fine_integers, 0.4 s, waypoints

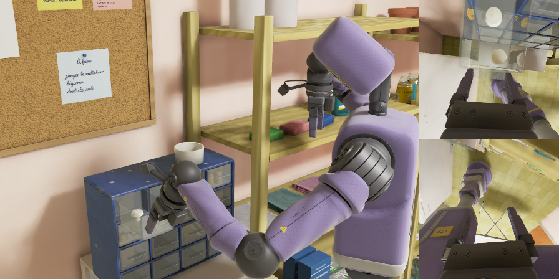R 184 -195 422, 0 0 -100, 0 -100 0, 68. L 450 174 265, 48 -24 -84, -45 -89 -1, 55. Camera -44 994 779, 39 -87 -31, -91 -41 -1
18373,-19539,42166,31403,13,-30,6800,45027,17357,26485,28220,-6808,8266,5529

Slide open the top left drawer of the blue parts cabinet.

18366,-19570,42164,31412,10,-40,6800,44992,17257,26846,28122,-6769,8317,6800
